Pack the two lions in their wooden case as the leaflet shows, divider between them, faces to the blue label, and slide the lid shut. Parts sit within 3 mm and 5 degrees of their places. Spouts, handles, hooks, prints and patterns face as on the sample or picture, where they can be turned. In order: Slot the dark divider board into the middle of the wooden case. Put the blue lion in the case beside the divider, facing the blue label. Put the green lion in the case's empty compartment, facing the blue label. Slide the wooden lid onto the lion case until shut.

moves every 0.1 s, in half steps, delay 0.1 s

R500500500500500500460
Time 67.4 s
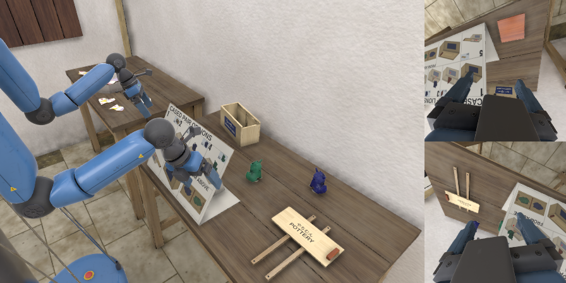C535 R490645400542589518415532541094e394620364 L428646513541591500488505599094e345618466

R501494506500498500460 L496500495501502498500
R506484513499496497460 L493502488502506497500
R512468529499490494500 L485508476506514494500
R519450547497486493460 L475514462510522492500
R527436561497482491462 L467516452511526491500
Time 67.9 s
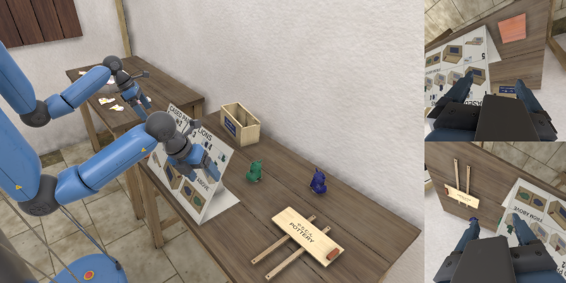C535 R493639406544588520413535535060e399619366 L425647508544590500498501600094e339619461

R528428569495478489500 L463516447515530488500
R529424572495478489500 L461518443515532488500
R529422572496478488500 L462518441515532488500
R529422572496478488500 L462518441513532487500
R527422571496478488500 L461518440513532487500
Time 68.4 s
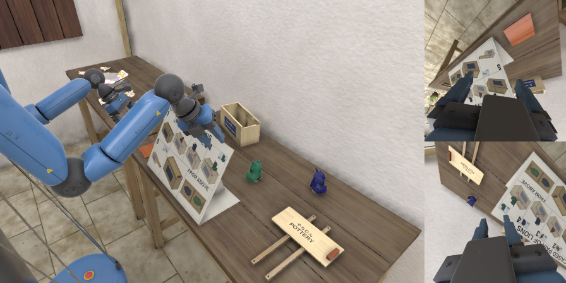C535 R501618426548584526413546515036e415613378 L415652492554584497527486595094e321620447

R526422573495478489500 L460516437515532488500
R526420573495478489500 L460516437515532488500
R524424569498478489500 L461516440515532488500
R521430562498480489500 L463514444512528489500
R515446549498486492500 L471510457510522492500
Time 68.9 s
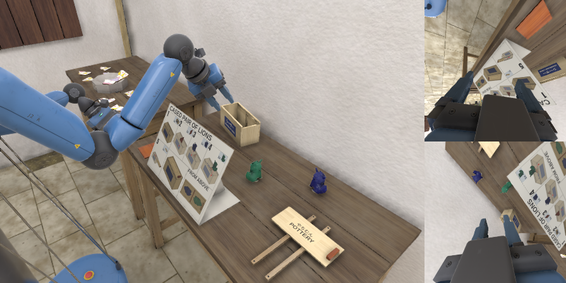C535 R507599443551580532416554497036e426605389 L405656477561579493549470582094e306616436

R511464531499490494500 L482508473506514494500
R506482516 L491504484502508497500
hold
R500498500500500500500
hold
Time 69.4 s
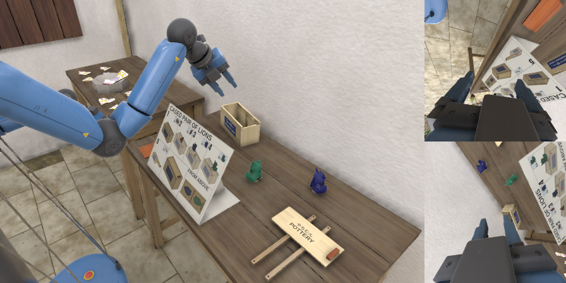C535 R509592449551579534418557491036e431599394 L401658471563577490555465576094e299613432

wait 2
R500500500
B502499503
B507498508
B512497513
B516495518
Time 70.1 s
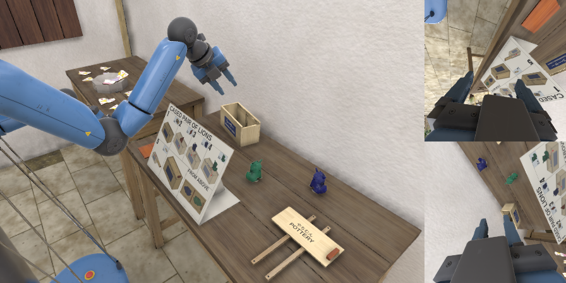C535 R510592452551579535419557490036e432599396 L401657473563577491554465577094e300613432

B519494522
B523493527
B526493531
B529492535
B532491538
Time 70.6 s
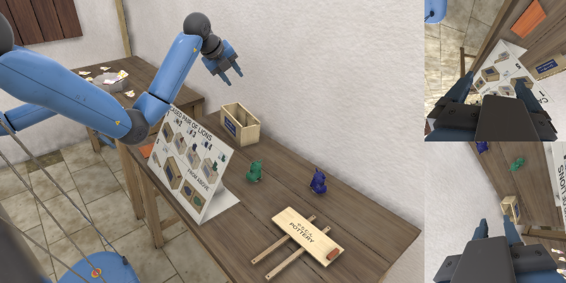C535 R516592473547579540420557482036e443599407 L406658482563577497546465582094e308613431

B535490540
B536490542
B537490544
B538490545
B539490545
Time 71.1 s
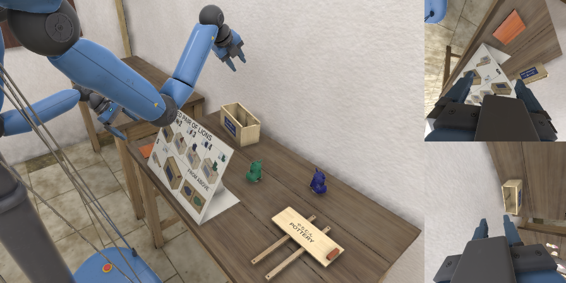C535 R521593506540579547424557469036e459599429 L411658498563577507532465588094e322613432

B538490545
B537490544
B536490542
B535490540
B533491538
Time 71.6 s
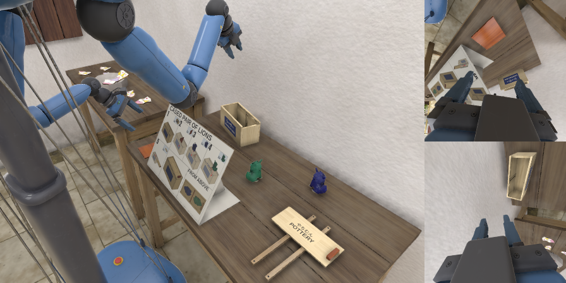C535 R520592542532579553430557457036e472599456 L413658515561577518517465592094e336613435

B530492535
B526493532
B523493528
B520494523
B516495518
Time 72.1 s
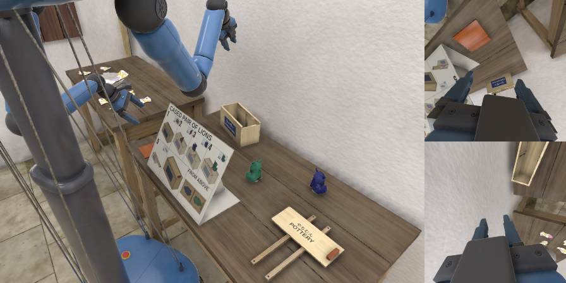C535 R516593568525579556436557449036e479599478 L413658528558577525506466594094e347613439

B511497514
B507498509
hold
hold
hold
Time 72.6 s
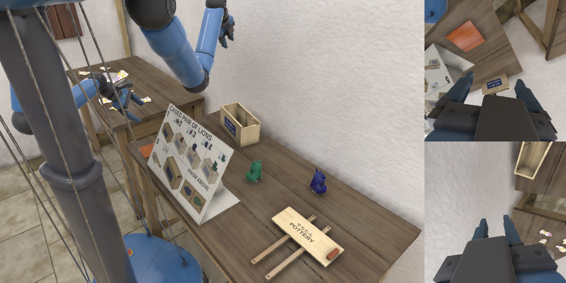C535 R514593576523579557438557446036e481599485 L413658532557577527502466594094e351613441

hold
hold
hold
R499504503500496500500 L502504499498504501500
R496506500501490497500 L503510497497510503500
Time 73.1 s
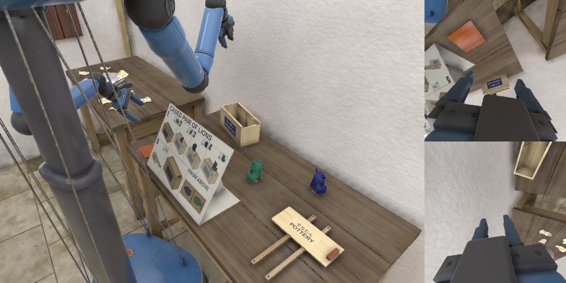C535 R514592575523579557438557446036e481599485 L413658532557577527503466594094e350613441

R490510497505484496500 L506520493496518506500
R487514499506476493500 L508528488492526507500
R483520500506470493500 L510534487490530508500
R483524500508468493500 L508538488491532510500
R482526498508466493500 L508538488491534510500
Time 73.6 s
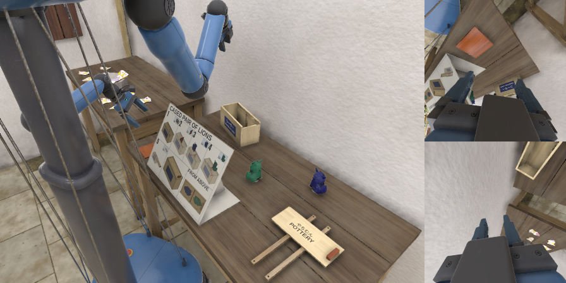C535 R510597575514575565453562437036e480603481 L415665529556582509525472593094e353615448

R480524499507466491500 L507536486489536511500
R478524498507466491500 L506534487488536509500
R477524496508466493500 L504534488490534508500
R479524495508466493500 L502534488490534508500
R479526495508466493500 L502534488489534511500
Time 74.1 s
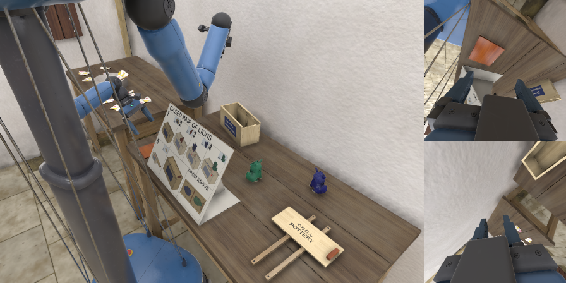C535 R505604575497570572481570431036e480608473 L416675526548586484557484581094e357619460

R479524495510466492500 L502532488489534511500
R477524496510466492500 L502532488488534509500
R479524495508470493500 L500528489490532506500
R483522494506474493500 L499524492492528507500
R487514494504480494500 L500518494494522507500
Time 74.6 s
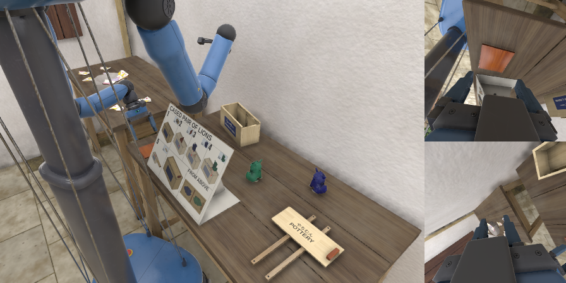C535 R498611573479565573509576436036e480611467 L417685523530587461581498558094e363620475

R490506497503488497500 L500510496497514503500
R496502500 L499504498498506501500
hold
hold
hold
hold
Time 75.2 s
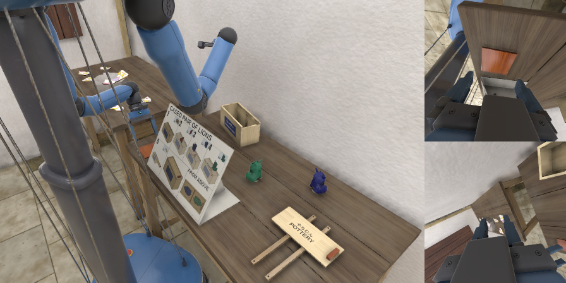C535 R497612573476564573513577437036e480611466 L417686522526587457585500553094e365620478

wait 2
L501508497
L502522495
L505540491
L506552489500498500500
L505550491
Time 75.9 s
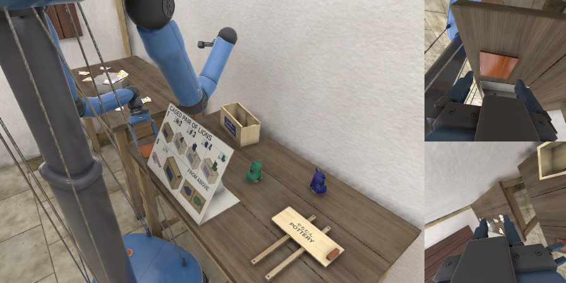C535 R497612573476564573513577437036e480611467 L417693521526587457585500553094e365620478

L504540494
L503528497
R499500498 L500516500
L500506500
hold
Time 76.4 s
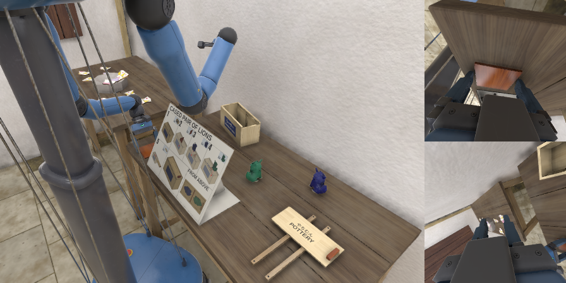C535 R497612573476564573513577437036e480611466 L418701520527586457585500553094e366620480

L499502498500500500460
L500502500500500500460
L500502500500500500460
hold
L499502498500500500460
L499502498500500500490
L499502498500500500490
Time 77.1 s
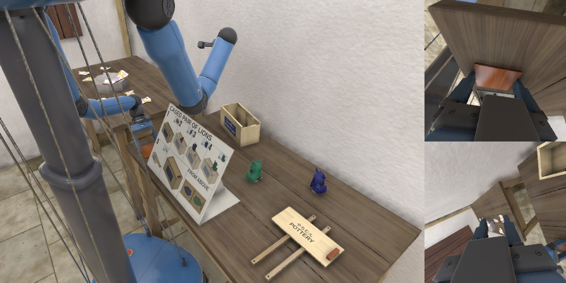C535 R497612573476564573513577437036e480611466 L418701520527587458585500553085e366620480

L499502498500500500490
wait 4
R496502500502496499500 L499488498
R491506499504490499500 L500474500502500499500
R483512496505482496500 L503458507504494494500
R476516494509474494500 L507450517507488486500
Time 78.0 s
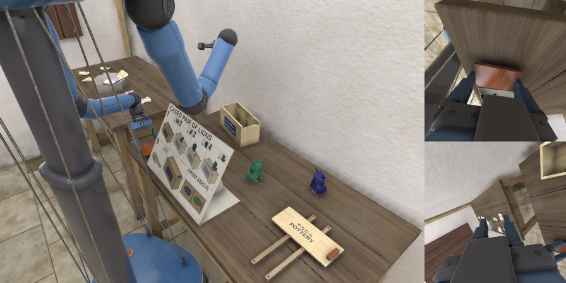C535 R496613573473563573518578440036e480611466 L418697520528587459584499554085e366620479

R471522492510468494500 L511450528512482480500
R469524493510466494500 L516452541515478477500
R467524494510466494500 L517454549516478474500
R467524494512466493500 L517456554516478474500
R468526491512466493500 L518458555516476476500
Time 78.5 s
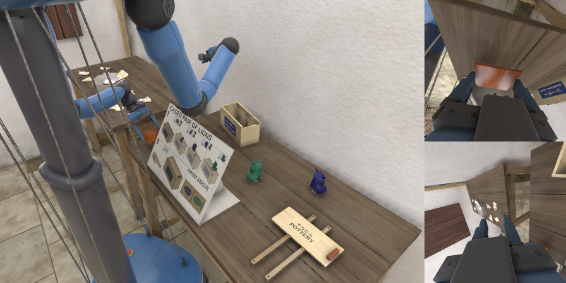C535 R487620571453558567541581459036e479612465 L422683532553582479568473568085e362620471

R468524489512466493500 L518456555516476476500
R468524489513466495500 L518456555516478476500
R468524489513466495500 L516456556516478476500
R470524488512466493500 L517452558516476476500
R470524488512466493500 L517452558516476476500
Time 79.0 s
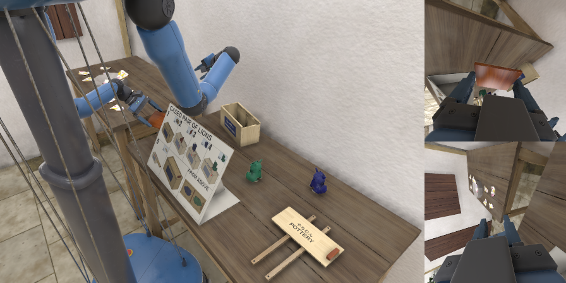C535 R479626568438554557554582482036e480611465 L427672546571571502547451574085e362620469

R470526488513466495500 L519450555518478476500
R468526489513466495500 L522450551518478476500
R470524488512466493500 L527450545516480476500
R469526487512466493500 L530450538513484478500
R471526486513466495500 L527462524510490483500
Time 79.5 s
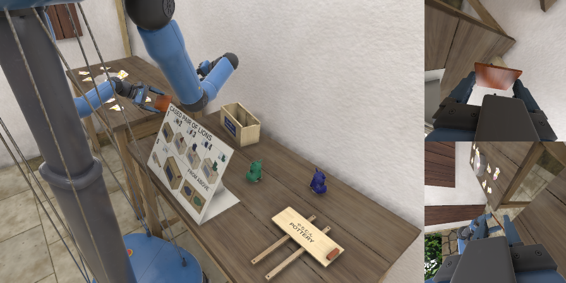C535 R470634565425552541560579511036e480610469 L433658560582551527519433571085e361620468

R471526486513466495500 L520476513507494491500
R471526486513466495500 L510488504
R471524486515466494500 L503494501501498497500
R473524485515468494500
R472526483513468495500
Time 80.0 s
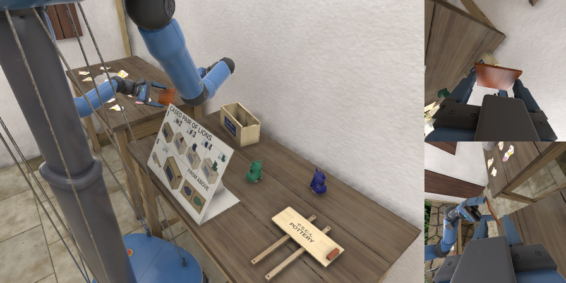C535 R461642561417552520555572543036e480606475 L437653563583544533510429569085e361620469

R473524485513468495500
R478520487511472496500
R486514491507480497500
R491510495504488499500
R495504498
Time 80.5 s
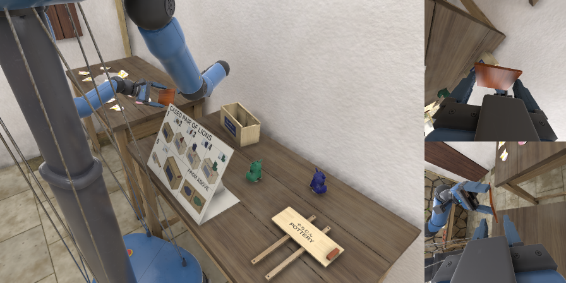C535 R456646558415553506545566560036e479604480 L437653563583544533511429569085e361620468

hold
hold
hold
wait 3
R491504499502500499500
R478510500501500497500
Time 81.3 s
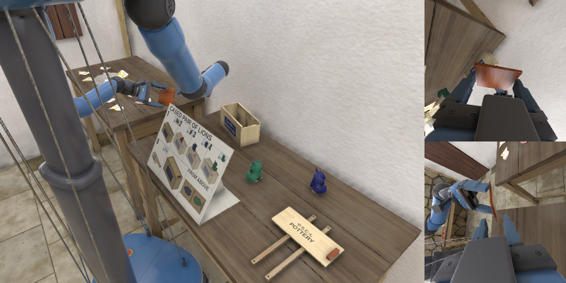C535 R456647558415553505545566560036e479603480 L437653563583544533511429569085e361620468

R464520501
R454526503499502498500 L500500500
R460524501
R472516500
R487508501
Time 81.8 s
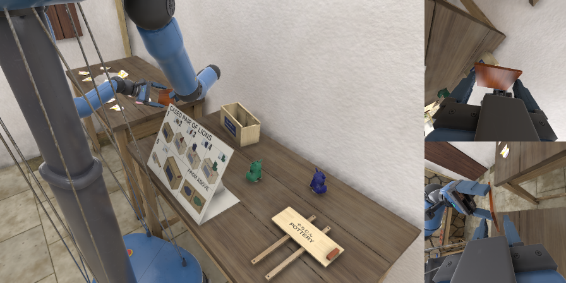C535 R445653558416555506547565560036e474605479 L437654563583544533511429569085e361620469

hold
hold
R500498500502500499464
R500498500
R500500500500500500500
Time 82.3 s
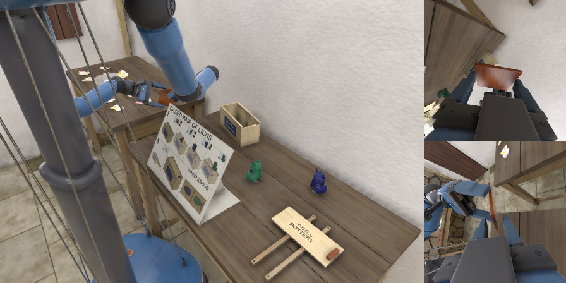C535 R445653558416555506547564561036e474605479 L437654563583544533511429569085e361620469

hold
hold
hold
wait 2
L500500500500500500510
hold
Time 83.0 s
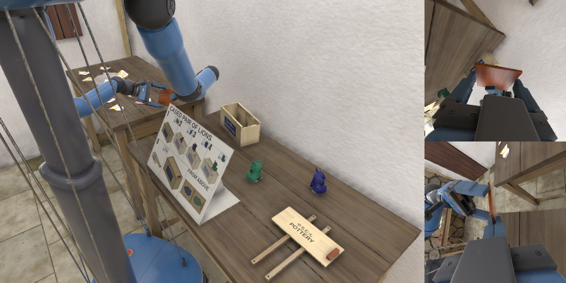C535 R445653559416554506547565560005e474605479 L437653563584544533510428569085e361620469

hold
hold
L497496497
L491494495
L482492492
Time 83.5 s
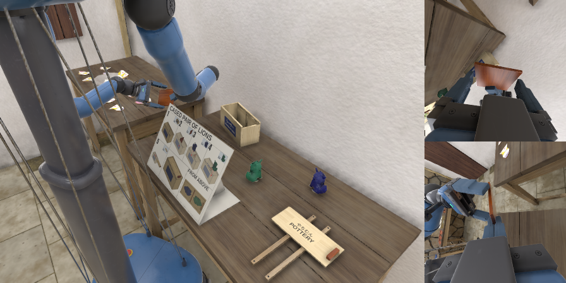C535 R445653559416555506547564561005e474605479 L437653563584544533510428569094e361620468

L474486489
L474484489
L479488491
L488494496
L496498500
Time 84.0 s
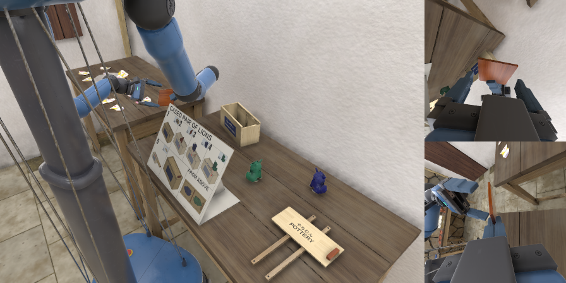C535 R445653559416555506547564561005e474605479 L431650560584544533510428569094e360620464

hold
hold
R506498500501498497500 L502500495501504504478
R514496499504494494500 L504500488505508507500
R529496497506488487500 L507502480511512511500
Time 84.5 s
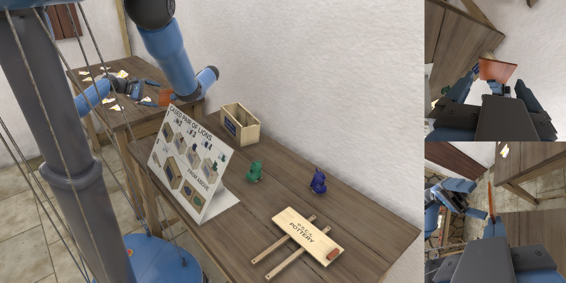C535 R446653559417555506547564561005e474605479 L430650560583545532512428569094e360620464

R542496496508482482500 L508506471516518518500
R551494497511478478500 L510506466517522521500
R555494498512476476500 L511506463517524521500
R557492497513474473500 L511506461517524521500
R559492496513474473500 L509506462519524520500
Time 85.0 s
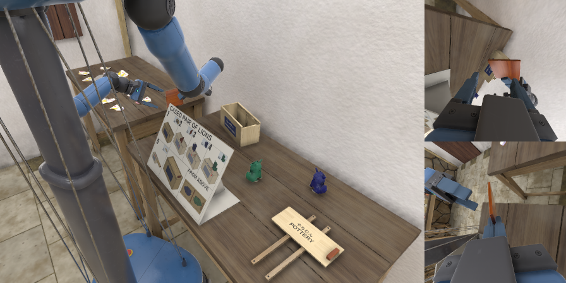C535 R457652558427568498545550574005e477602483 L433651552580554525535424554072e359619462

R559492498511476474500 L509506462520524522500
R559492498512476476500 L509506462520524522500
R559492498512476476500 L508506465519524520500
R559492498509476475500 L508508465517526521500
R560490500509474475500 L508506465517526521500
